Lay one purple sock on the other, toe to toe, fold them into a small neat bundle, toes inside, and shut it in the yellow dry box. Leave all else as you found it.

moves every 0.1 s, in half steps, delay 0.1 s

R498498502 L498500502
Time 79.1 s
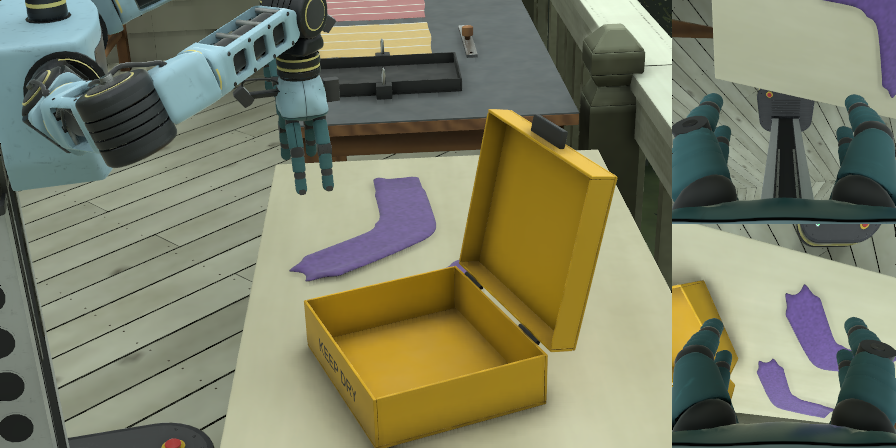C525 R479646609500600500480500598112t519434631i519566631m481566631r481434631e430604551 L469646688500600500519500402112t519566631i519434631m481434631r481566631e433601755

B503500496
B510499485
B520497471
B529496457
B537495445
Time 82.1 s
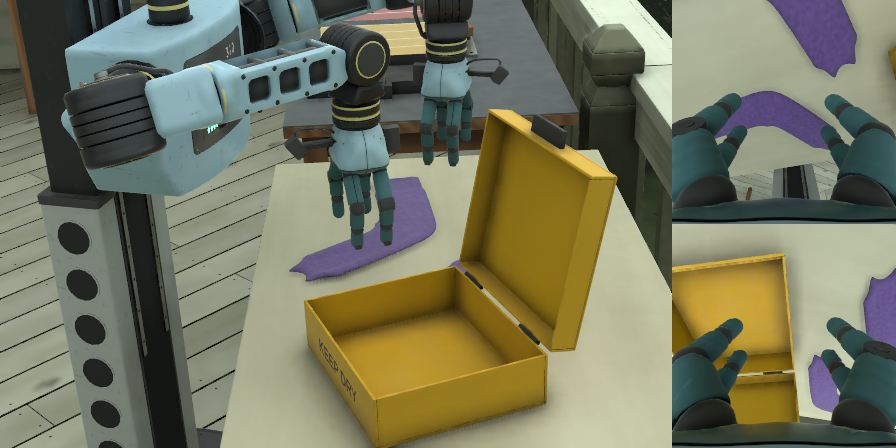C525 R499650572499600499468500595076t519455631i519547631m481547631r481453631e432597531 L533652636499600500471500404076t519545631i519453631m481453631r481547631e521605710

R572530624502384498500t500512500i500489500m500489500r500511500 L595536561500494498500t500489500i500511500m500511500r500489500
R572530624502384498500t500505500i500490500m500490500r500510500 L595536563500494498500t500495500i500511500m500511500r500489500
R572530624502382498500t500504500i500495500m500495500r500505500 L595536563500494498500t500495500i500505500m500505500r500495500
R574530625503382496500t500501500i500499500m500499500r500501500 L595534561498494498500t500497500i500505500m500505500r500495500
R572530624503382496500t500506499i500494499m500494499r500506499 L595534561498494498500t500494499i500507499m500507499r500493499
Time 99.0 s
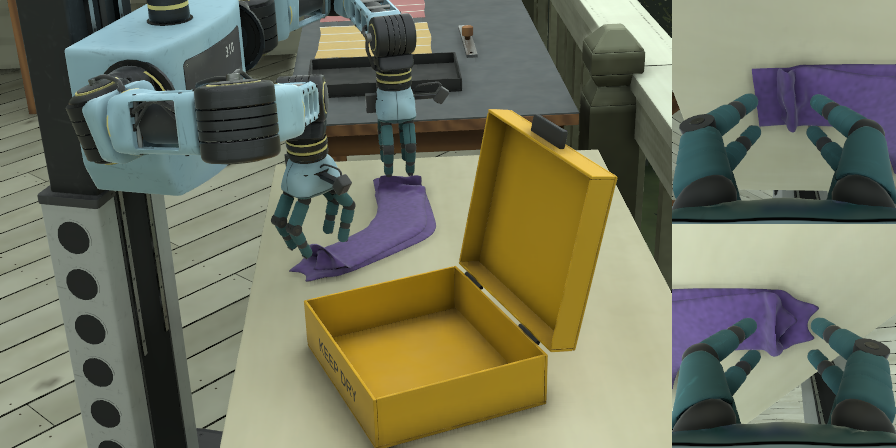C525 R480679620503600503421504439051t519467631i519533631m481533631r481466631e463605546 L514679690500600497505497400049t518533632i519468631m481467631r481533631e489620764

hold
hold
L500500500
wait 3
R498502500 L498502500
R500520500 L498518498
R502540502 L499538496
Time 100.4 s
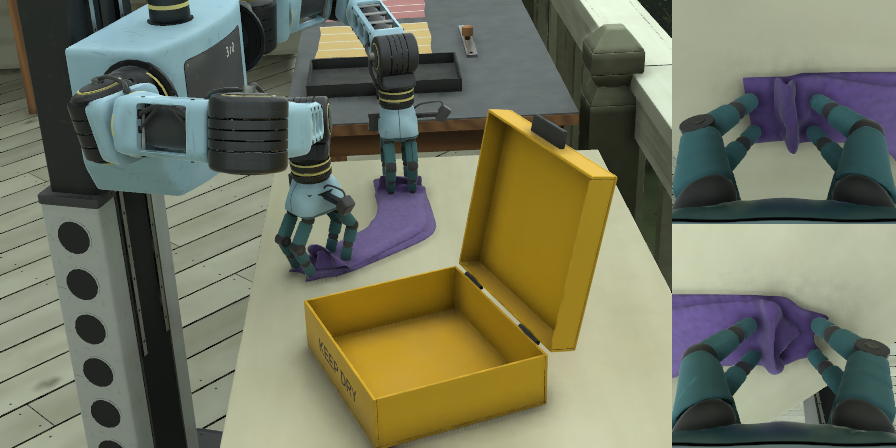C525 R481688620503600503421504439051t519467631i519534631m481533631r481466631e466610547 L515688690500600496505496400049t518533632i519468631m481467631r481533631e490622764

hold
R498508500 L500502498
R498504500i500500501 L500502498t500499500i500501500r500499500
R500504500t500507499i500490499m500490499r500510499 L499502496t500494499i500509499m500509499r500491499
R502504502t500514497i500480496m500480496r500520496 L499502494t500487497i500519496m500519496r500481496
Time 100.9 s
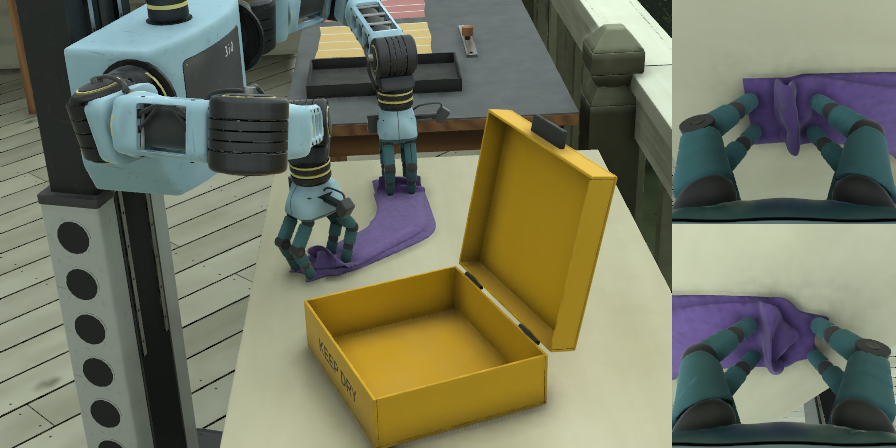C525 R481689620503600502421504439051t519466631i519533631m481533631r481467631e466610548 L514688690500600496505496400049t518533632i519468631m481467631r481533631e490622764

R504504503t500522494i500468490m500468490r500532490 L499504492t500479494i500531490m500531490r500469490
R505504505t500524492i500466486m500467486r500534486 L499502492t500476492i500534486m500534486r500466486
R503502505t500518495i500477491m500477491r500524490 L497500491t500483495i500522491m500522491r500477491
R503500505t500507499i500493499m500491498r500511497 L497500491t500493498i500508497m500510497r500489496
R503500505t500503501i500499502m500496501r500506500 L497502491t500497501i500502501m500504500r500494499
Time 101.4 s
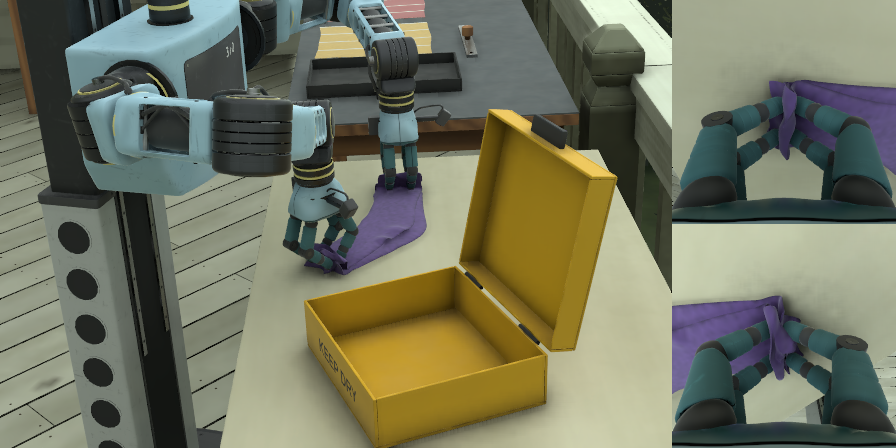C525 R482689621503600503421504439003t519487626i519506624m481509625r481490626e467610548 L515689689500600496505496400002t518512626i519494624m481492625r481510626e492622763

R505502505t500502502i500500502m500497501r500504501 L499502492t500507505i500486507m500488506r500510505
R505504505t500501502i500500502m500498501r500503501 L500502490t501509505i500484507m500486506r500512505
R506504503t500502500i500498500m500496499r500504499 L500502490t501507503i500489505m500490504r500509504
R508506503t500504499i500494498m500493498r500506498 L500504490t500499500i500503500m500504500r500497500
R507506505t500504499i500492497m500491497r500508497 L499506492t500491497i500515495m500515495r500486495
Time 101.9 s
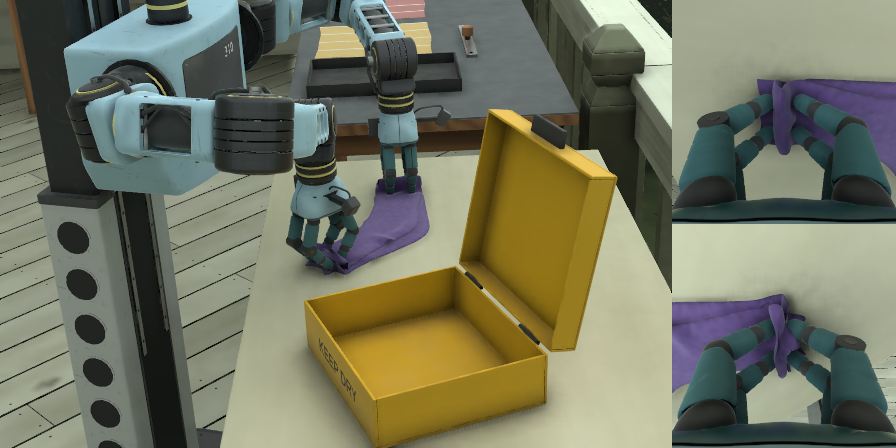C525 R483689622503600503421504439005t519489629i519510628m481511628r481490628e467610549 L514688687501600496505496400018t519517631i519483631m481483631r481517631e493622761

R507504505t500509497i500485494m500484493r500514494 L499506492t500484493i500526488m500525488r500475488
R507504505t500512495i500480490m500479490r500520490 L499504494t500480490i500530483m500530483r500470483
Rt500516492i500475485m500474485r500525485 L499502496t500482491r500473484
Ri500475485m500473485r500526485
R500504500i500475485 L498504498
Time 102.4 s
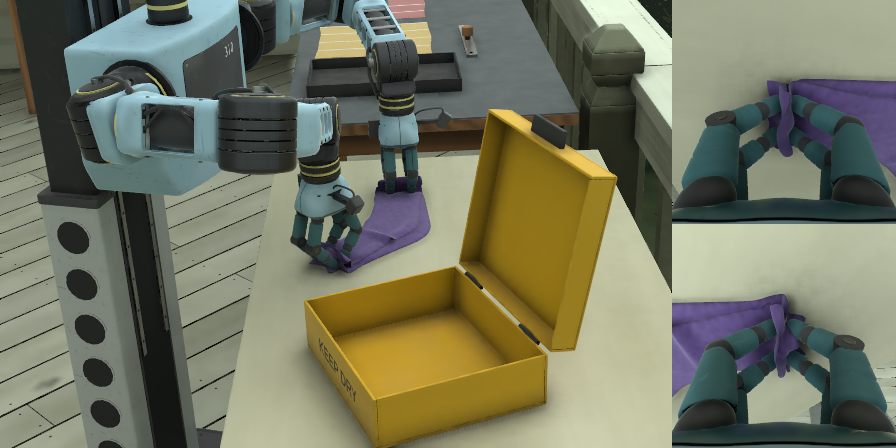C525 R484689623503600503421504439002t519490628i519508628m481510628r481491628e468611550 L515689685500600496505496400002t518511628i519493628m481492628r481509628e495623760

Rm500473484r500526484
Rt500517492i500475485
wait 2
Rr500527484
R500502500
R504492503500498500500
R509478506500496500500
R518458513500492500500t500517491i500474484
R525442521500488500500
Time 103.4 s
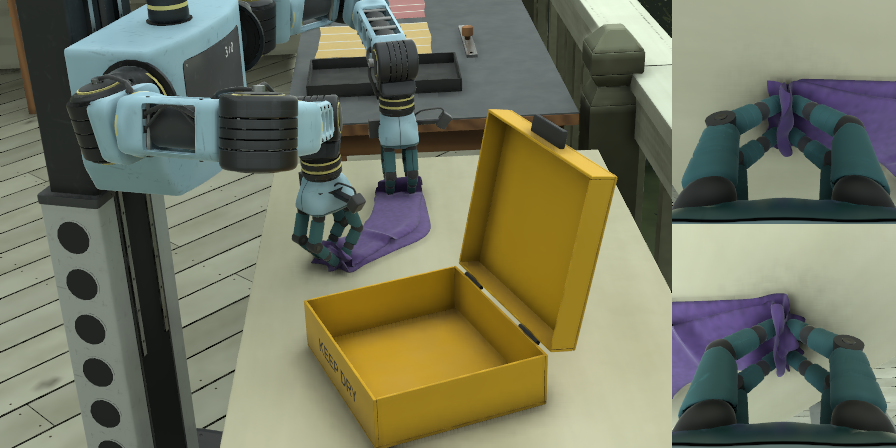C525 R485688623503600503421504439002t519490629i519508628m481510629r481491629e468610551 L515689685500600496505496400002t518511628i519493628m481492628r481509628e495623760

R533432530498482500500
R542430538498478498500
R549438547500474498500
R552448554500472498500
R554464560500470498500
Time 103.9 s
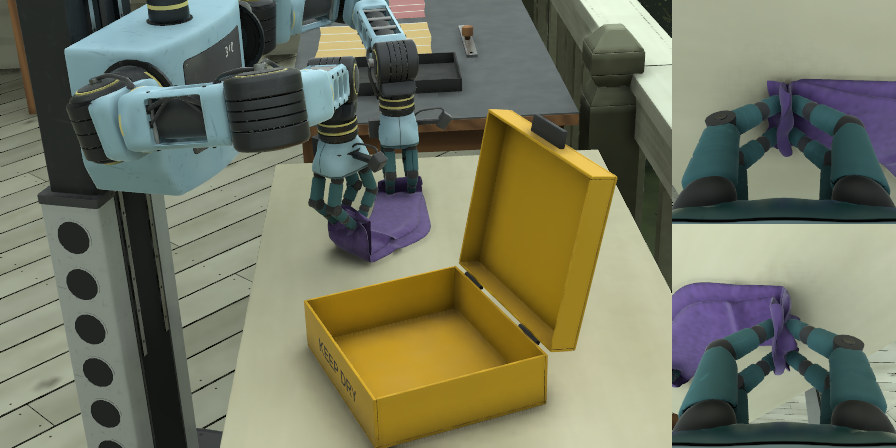C525 R493675630503600502429504429002t519490629i519508628m481510629r481491629e472605556 L515689685500600496505496400002t518511628i519493628m481492628r481509628e495623760

R553480566500468498500
R551502570500466498500
R547522569500466498500
R540544564500468498500
R533558556500472498500i500475485
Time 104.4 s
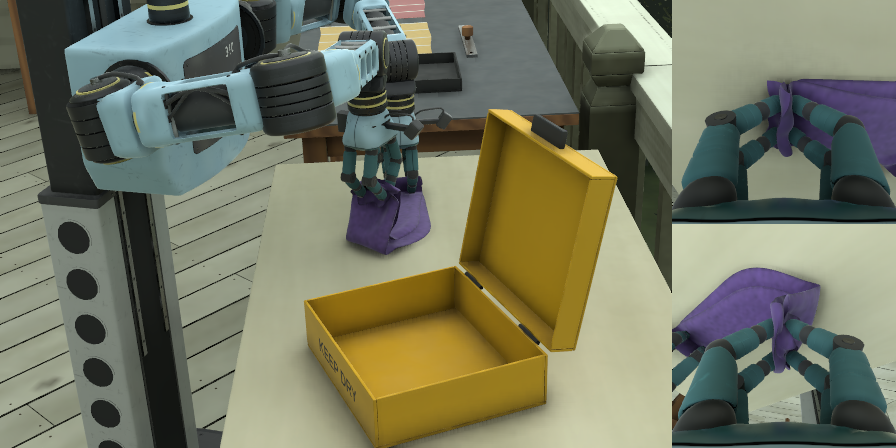C525 R504672644503600502447503415002t519490629i519508628m481509629r481491629e479606570 L515689685500600496505496400002t518511628i519493628m481492628r481509628e495623760

R524560547500478498500t499516492i500476486m500474485r500526485
R518552536501484496500m500475485r500525485
R512538526t499510496i500483492m500482491r500518491
R507522517t499498500i500500499m500498499r500502499
R505506515500498498500t499487502i500515503m500513502r500486502
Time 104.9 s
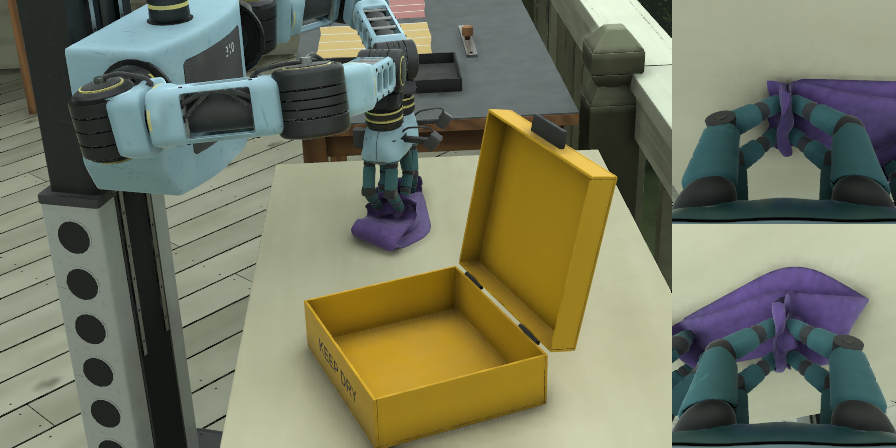C525 R509682653503600502461503408002t519490629i519508628m481510629r481491629e483612581 L515689685500600496505496400002t518511628i519493628m481492628r481509628e495623760

R504490511t499489502i500513503m500511502r500488502
R503462507t500485502i500519503m500518502r500482502
R498438498t500494501i500509501m500509501r500491501
R486426473t500492500i500509500m500509500r500491500
R473428447m500505500
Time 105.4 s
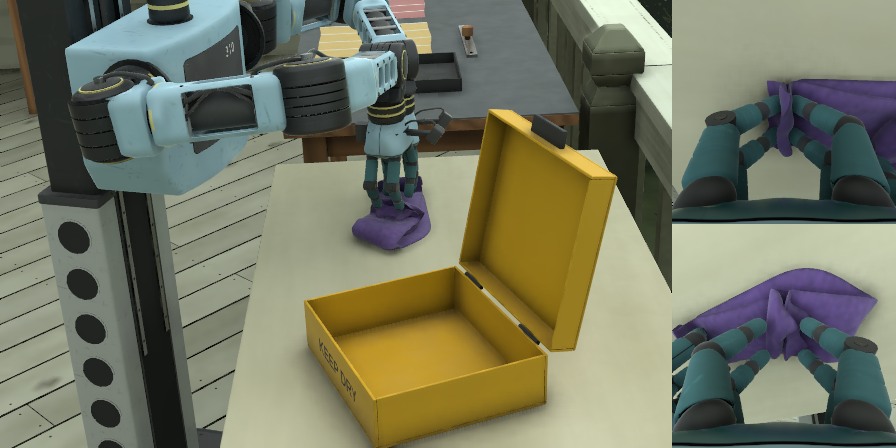C525 R510678656503600503462504408034t518475631i519525631m481525631r481475631e483611583 L515689685500600496505496400002t518511628i519493628m481492628r481509628e495623760

R458446417500500502500t500495500i500505500m500505500r500495500
R449464396497500504500t500495500i500505500m500505500r500495500e461472400
R442478380i500504500
R437486373t500495500i500505500m500505500r500495500
R435488371497500506500i500504500m500504500
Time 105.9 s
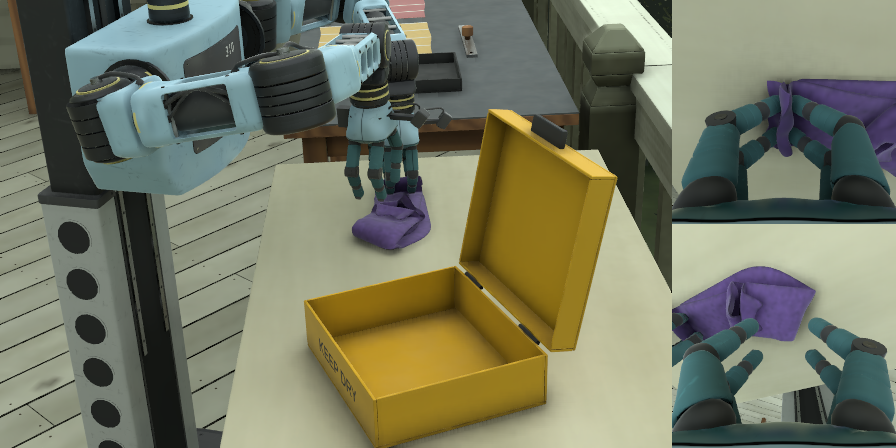C525 R503668640503600503462504408048t518468631i519531631m481531631r481468631e477604566 L515689685500600495505495400002t518511628i519493628m481492628r481509628e495623760

R435490373t500496500i500505500m500505500r500495500
R438490378495500505500
R443492386t500497500i500503500m500503500r500497500
R453494407
R465496433497500504500t500499500
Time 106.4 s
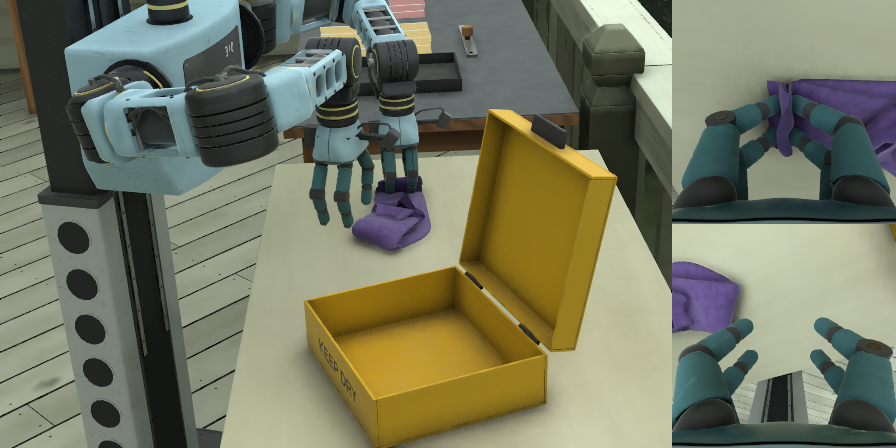C525 R490665614502600501462502408058t518463631i519537631m481537631r481463631e460604543 L515689685500600495505495400002t518511628i519493628m481492628r481509628e495622760

R479498460
hold
R495500493
hold
hold
